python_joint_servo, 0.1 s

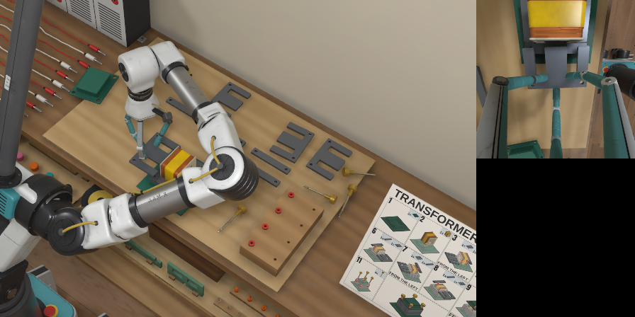R joints 154 44 -105 116 -60 94 98, 474 -122 872, -1 -6 -100, -87 49 -2, 31, tips 0 -24 197, 24 15 198, -11 8 196. Torso joints 82. Base. Camera -334 -905 2343, 51 31 -80, 59 -80 6
arm.servo_j([2.688, 0.765, -1.834, 2.022, -1.045, 1.634, 1.702])
arm.gripper.move(0.031)
arm.move_thumb(0.000, -0.024, 0.197)
arm.move_index(0.024, 0.015, 0.198)
arm.move_middle(-0.011, 0.008, 0.196)
torso.move(0.082)
base.move(0.000, 0.000, 0.000)

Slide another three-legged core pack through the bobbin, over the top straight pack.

arm.servo_j([2.684, 0.764, -1.843, 2.022, -1.049, 1.638, 1.712])
arm.gripper.move(0.065)
arm.move_thumb(0.001, 0.026, 0.173)
arm.move_index(-0.039, -0.024, 0.157)
arm.move_middle(0.039, -0.022, 0.161)
